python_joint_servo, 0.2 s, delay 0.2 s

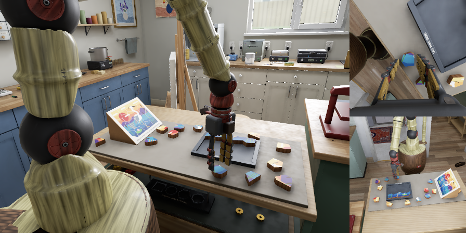R joints 48 5 39 104 0 31 89, 339 -342 916, 0 0 -100, 68 -74 0, 55. Torso joints 244. Base. Camera -326 -277 1359, 92 11 -38, 11 -99 -3
arm.servo_j([0.841, 0.095, 0.684, 1.819, 0.008, 0.542, 1.551])
arm.gripper.move(0.055)
torso.move(0.244)
base.move(0.000, 0.000, 0.000)

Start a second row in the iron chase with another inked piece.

arm.servo_j([0.840, 0.113, 0.694, 1.811, 0.007, 0.523, 1.551])
